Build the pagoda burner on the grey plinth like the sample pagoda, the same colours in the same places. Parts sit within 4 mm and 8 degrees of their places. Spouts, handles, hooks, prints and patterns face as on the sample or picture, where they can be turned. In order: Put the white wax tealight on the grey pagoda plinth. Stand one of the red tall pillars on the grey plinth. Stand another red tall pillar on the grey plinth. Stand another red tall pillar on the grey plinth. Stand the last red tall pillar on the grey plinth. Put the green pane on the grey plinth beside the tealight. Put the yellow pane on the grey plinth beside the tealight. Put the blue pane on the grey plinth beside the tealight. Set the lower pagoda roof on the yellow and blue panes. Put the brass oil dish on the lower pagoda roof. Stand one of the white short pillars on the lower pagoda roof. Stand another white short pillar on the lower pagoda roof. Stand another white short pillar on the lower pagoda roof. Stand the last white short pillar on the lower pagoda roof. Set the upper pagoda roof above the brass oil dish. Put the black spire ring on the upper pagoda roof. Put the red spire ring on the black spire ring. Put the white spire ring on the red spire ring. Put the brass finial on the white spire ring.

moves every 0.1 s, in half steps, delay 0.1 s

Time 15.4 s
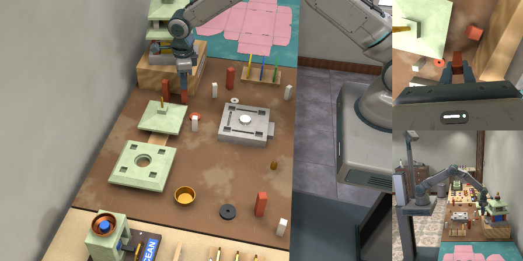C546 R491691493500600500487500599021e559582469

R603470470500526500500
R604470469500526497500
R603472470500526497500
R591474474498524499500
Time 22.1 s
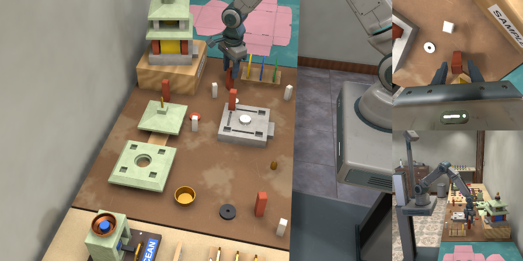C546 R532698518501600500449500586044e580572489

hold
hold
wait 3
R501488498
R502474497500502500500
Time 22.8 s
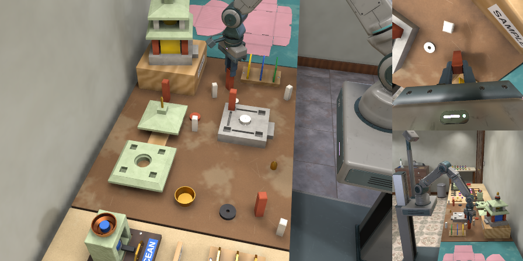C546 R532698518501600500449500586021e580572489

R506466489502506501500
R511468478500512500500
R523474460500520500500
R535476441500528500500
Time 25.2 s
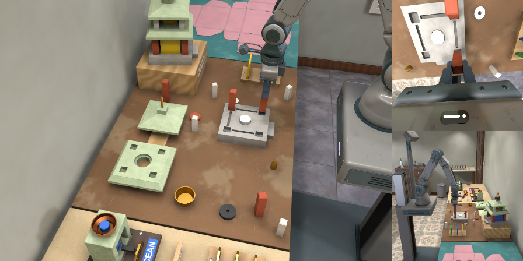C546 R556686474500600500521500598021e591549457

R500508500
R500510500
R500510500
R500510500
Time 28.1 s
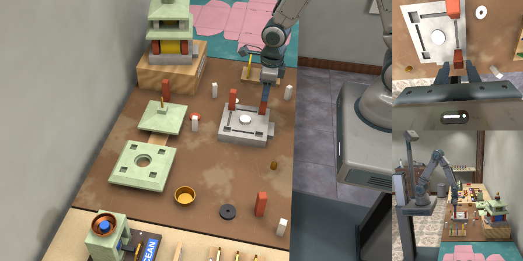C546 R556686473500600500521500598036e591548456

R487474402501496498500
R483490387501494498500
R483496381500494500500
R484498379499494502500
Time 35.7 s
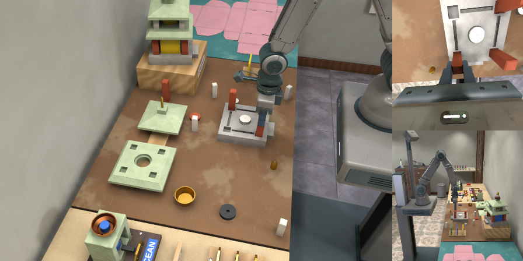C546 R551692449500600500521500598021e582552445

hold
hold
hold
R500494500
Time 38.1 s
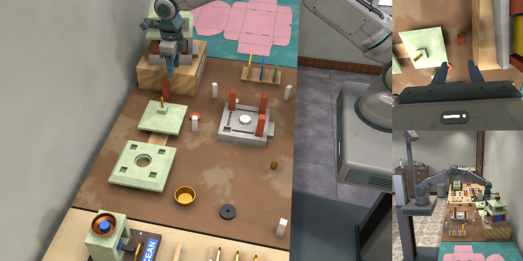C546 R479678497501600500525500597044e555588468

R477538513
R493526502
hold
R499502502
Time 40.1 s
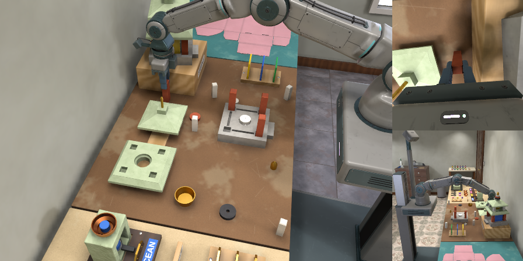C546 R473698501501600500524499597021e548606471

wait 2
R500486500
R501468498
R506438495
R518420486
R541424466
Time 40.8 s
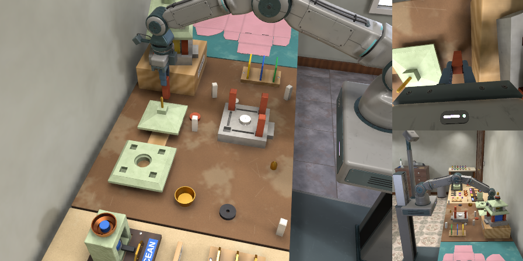C546 R473692501501600501524499597021e549602471

R566446443500498500500
R583470427
R589484422
R592494422
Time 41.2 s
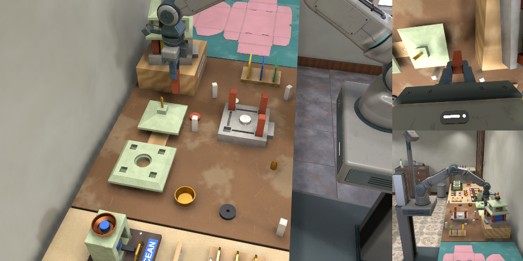C546 R485680491500600501523499597021e558581465

R593496420498498499500
R593496420
R592494422
R592494422
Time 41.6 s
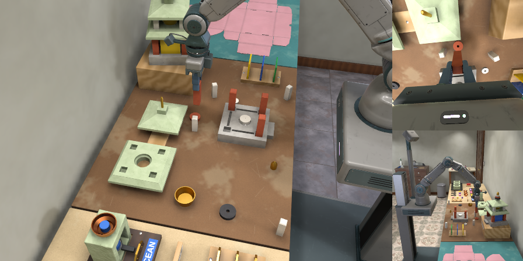C546 R503679474500600501522499598021e569565457

R591496424500498497500
R578512434
R559530449
R532540471
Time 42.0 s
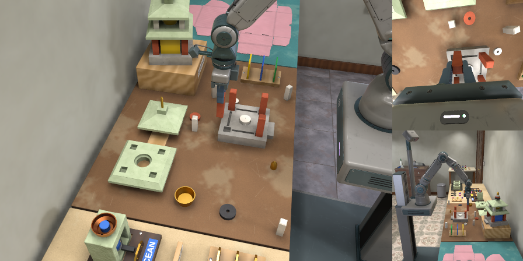C546 R521679459500600501521499598021e578555449

R513534490
R503520500
hold
hold
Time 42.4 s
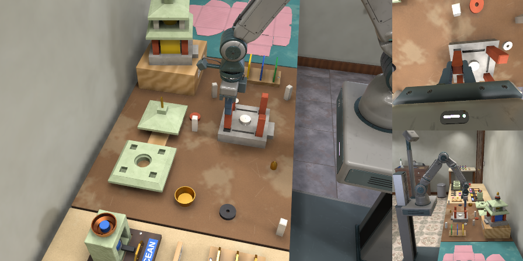C546 R525686455501600500521499598021e576557448

hold
R500502500
R500506500
R500510500
R500510500
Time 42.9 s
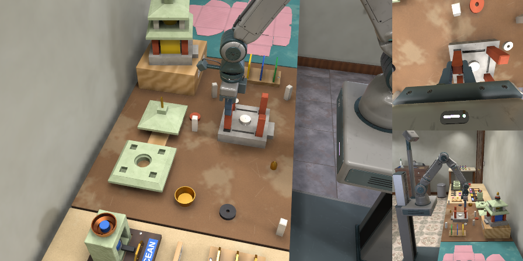C546 R525687455501600500521500598021e575557448

R500510500
R500510500
R500510500
R500508500
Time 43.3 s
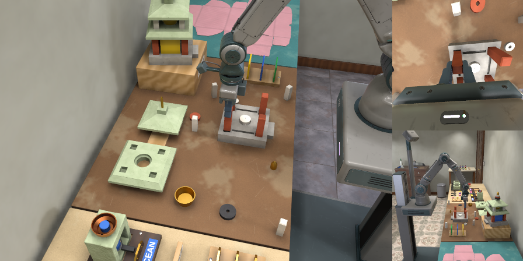C546 R525689455501600500521500598021e574558448

R500508500
R500510500
R500510500
R500510500
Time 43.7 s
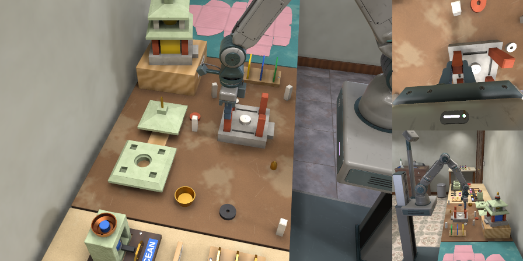C546 R525691455501600500521500598021e573559448

R502506501
hold
hold
R500500500500500500515
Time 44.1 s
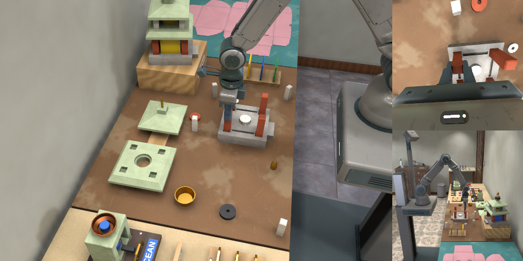C546 R525692455501600500521500598021e572560449

hold
hold
hold
R500494500
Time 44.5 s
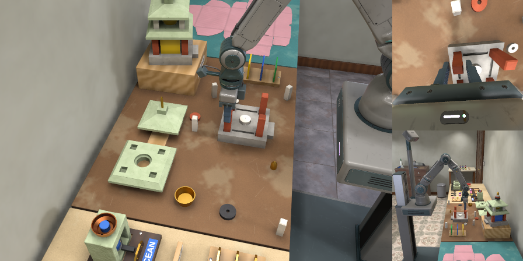C546 R525692455501600500521500598036e572560449

R500482500
R504464505
R509450512
R513450520500504500490
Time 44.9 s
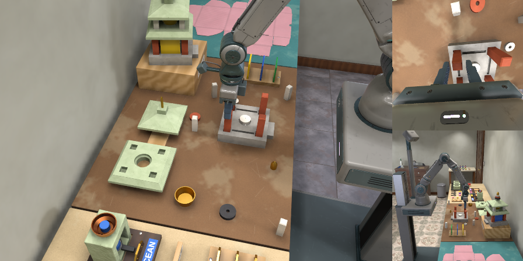C546 R525687456501600500521500598036e574558448

R515468524500512500500
R520486530500522500500
R527494543500532500500
R538496556500536500500
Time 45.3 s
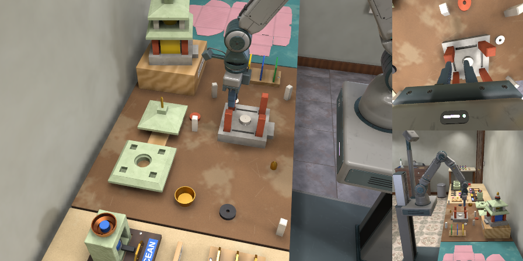C546 R529682461501600500531500595026e580554449

R541498564500538500500
R543498566500540500500
R543498568500540500500
R545498567500540500500
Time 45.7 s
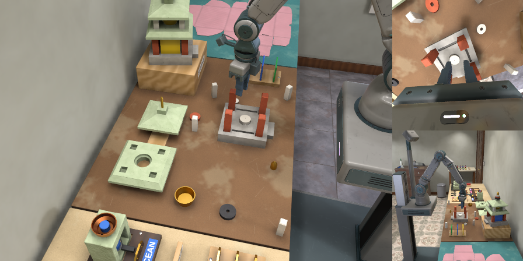C546 R537681474500600500556500583026e584552453

R545498567500540500500
R543498568501540498500
R543498568501540498500
R545498567500538500500
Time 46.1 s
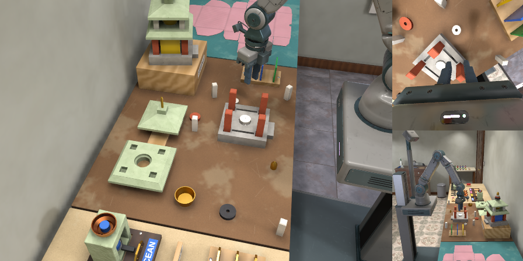C546 R547681487501600500577500564026e588551457

R545498567500538500500
R545498567500540500500
R543498568500540500500
R545498567500540500500
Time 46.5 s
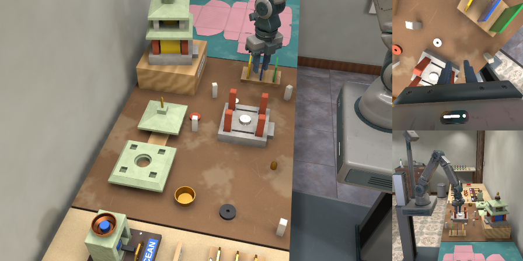C546 R556680501500600499592500540026e590551462

R546498568500540500500
R543498568501540498500
R543498568501538498500
R543498566500538500500
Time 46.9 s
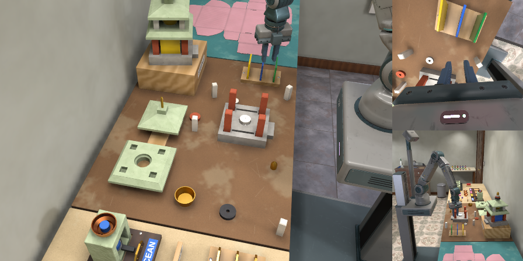C546 R565680514501600499599499513026e592552468

R543498566502538501500
R536500555502536501500
R524504538500532500500
R518514526500524500500
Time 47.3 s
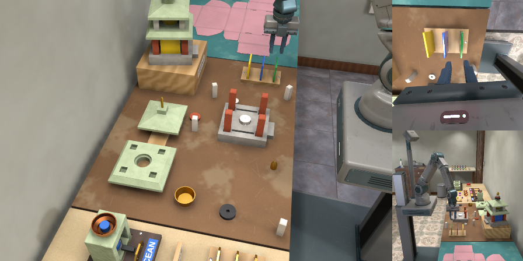C546 R573680526500600500599500487026e593553473

R516530525
R515540524500504500500
R507538513
R502526504
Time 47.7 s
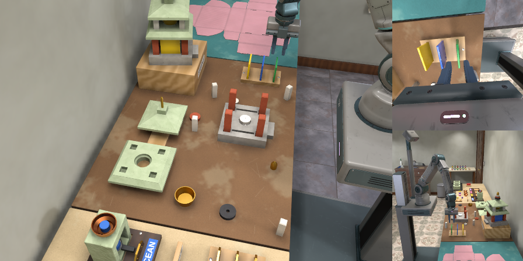C546 R576686531500600499598500479026e592557479

R501512498
hold
hold
hold
R500510500
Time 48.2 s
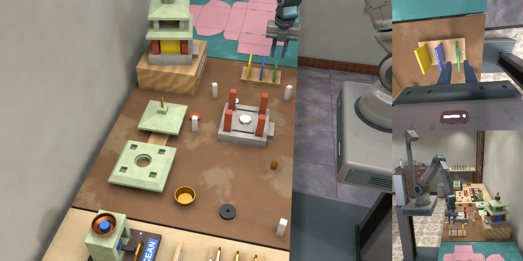C546 R576688531500600499598500479026e591559481

R500522500
R501540498
R500548497
R498544499
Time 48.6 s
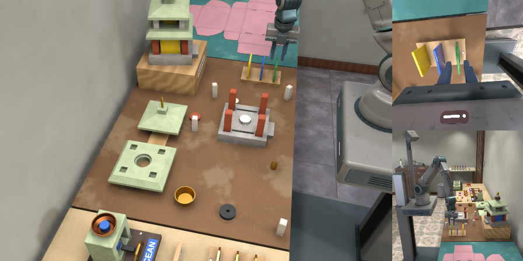C546 R576692531500600499598500479026e590561484

R499532502
R500516500
hold
hold
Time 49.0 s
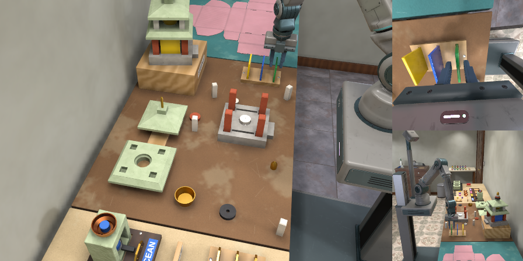C546 R576699531500600499598500479026e588565488

R500500500501500498474
hold
R500500500500500500500
hold
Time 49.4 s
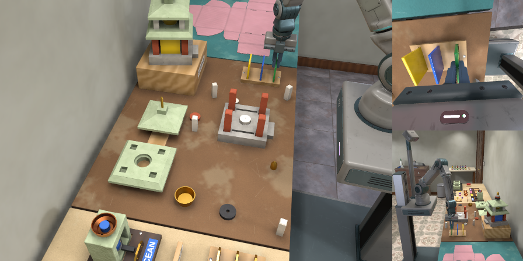C546 R576699531501600500598499479005e587565487

hold
hold
R500486500
R500470497
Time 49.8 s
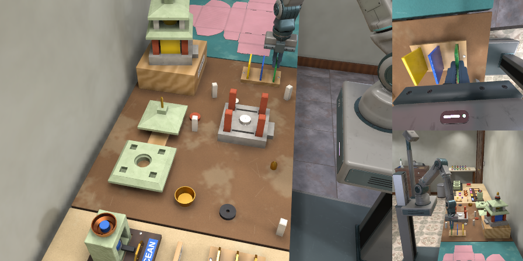C546 R576699531500600499598500479005e587565487

R494442491
R486422479
R466420456
R448432433
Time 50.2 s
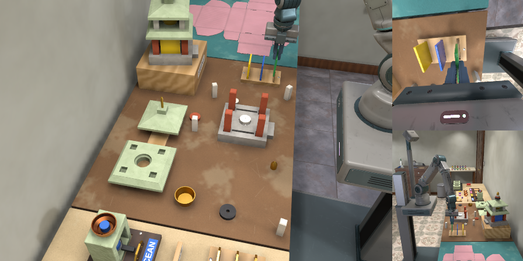C546 R574687528500600500598500479005e590559480

R436446416
R434454412
R435458410
R435458410
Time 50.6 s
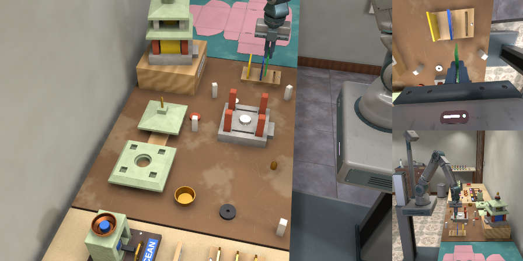C546 R562676512500600500598500479005e590551464

R432458411
R432458411
R432458411
R432458411
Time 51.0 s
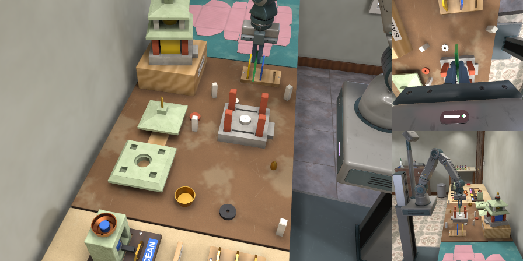C546 R548668494500600500598500479005e592547451

R432462411
R434470412
R441500420
R449534431
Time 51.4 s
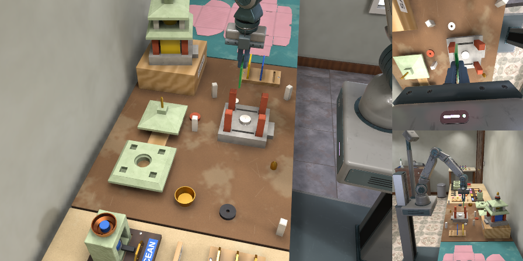C546 R534661476500600500598500479005e592546443

R467572455e445530496
R481594478
R496602495
R500594500
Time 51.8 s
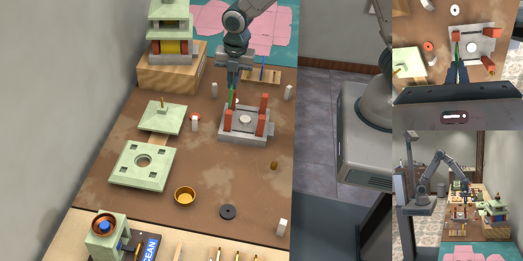C546 R528676468501600500598499479005e582552441

R500570500
R502546501
R502520501
hold
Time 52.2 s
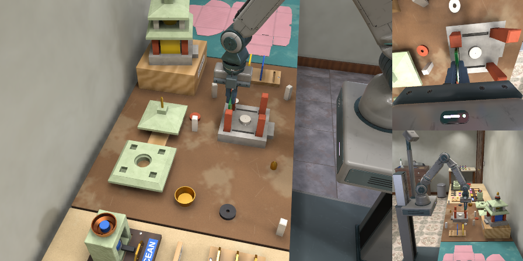C546 R528689468500600500598500479005e573559443

R500498500
R500500500
hold
R500502500
R500506500
R500510500
R500512500
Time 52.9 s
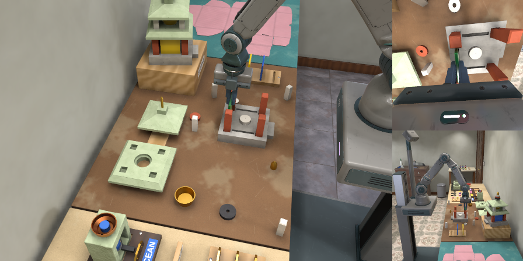C546 R528690468500600500598500479005e572559443

R500510500
R502510501
R502510501
R500510500
